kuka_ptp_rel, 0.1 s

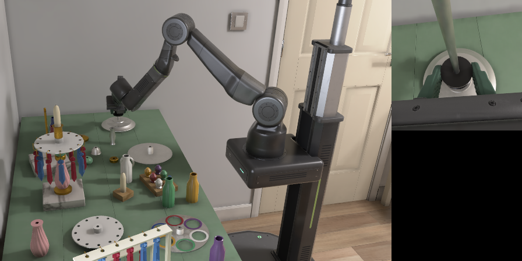R joints 33 63 78 -75 39 -59, 549 -495 76, -2 -70 -71, -100 3 0, 44. Torso joints 449. Base. Camera 785 1353 867, -28 -86 -43, -96 29 6

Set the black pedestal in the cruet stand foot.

PTP_REL {A1 0.18, A2 0.95, A3 -0.28, A4 -0.96, A5 -0.25, A6 1.04}
GRIP(34.5)
